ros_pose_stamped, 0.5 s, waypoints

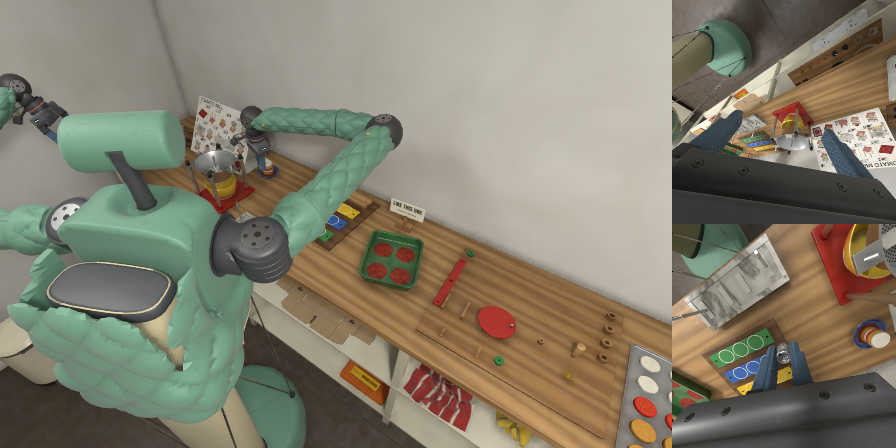R 672 -6 260, 0 -1 -100, 70 71 -1, 17. L 520 641 423, 12 -41 -90, 96 29 0, 110. Base. Camera -454 -516 1098, 70 13 -70, 17 -99 -1
right_pose: {position: {x: 0.6720, y: -0.0063, z: 0.2600}, orientation: {x: -0.379, y: -0.925, z: 0.004, w: 0.000}}
right_gripper: {position: 0.0174}
left_pose: {position: {x: 0.5196, y: 0.6406, z: 0.4228}, orientation: {x: 0.583, y: 0.783, z: -0.132, w: 0.174}}
left_gripper: {position: 0.1100}
base: {forward: 0.0000, left: 0.0000, turn_left: 0.000}

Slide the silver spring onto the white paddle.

right_pose: {position: {x: 0.7373, y: 0.1866, z: 0.2689}, orientation: {x: -0.337, y: -0.942, z: 0.002, w: -0.001}}
right_gripper: {position: 0.0006}
left_pose: {position: {x: 0.5194, y: 0.6406, z: 0.4228}, orientation: {x: 0.583, y: 0.783, z: -0.131, w: 0.174}}
